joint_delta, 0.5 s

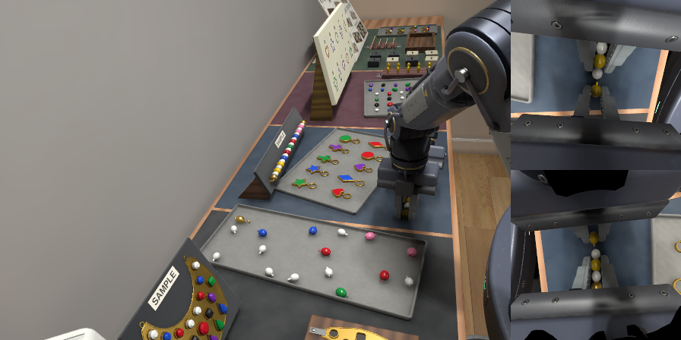R joints 38 35 57 125 -26 34 -57, 350 -48 857, -2 57 -82, 100 4 0, 15. L joints -32 33 7 113 -25 49 -30, 347 2 854, 0 -2 -100, -100 -6 0, 15. Torso joints 427. Base. Camera 205 719 1440, 49 -69 -53, -85 -50 -14

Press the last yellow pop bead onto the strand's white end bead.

R499500499500499500501485 L490511500488503504516486 B500500500
